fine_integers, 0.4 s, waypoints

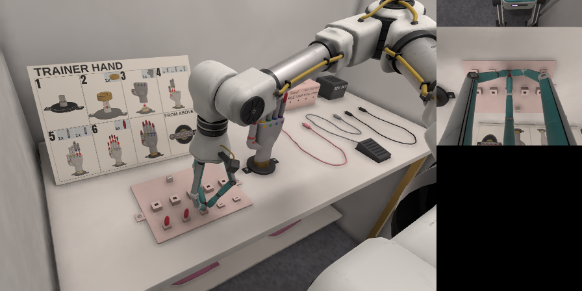R 452 -76 44, 0 0 -100, 52 86 0, 6, tips 0 -8 199, 9 5 199, -8 5 199. Camera 68 182 525, 67 -48 -56, -54 -84 8
45182,-7619,4394,8440,30250,11,629,0,-849,19905,855,541,19918,-847,537,19923

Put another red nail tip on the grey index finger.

45152,-7612,4237,8428,30244,20,0,0,-782,19931,287,143,19934,-813,470,19960
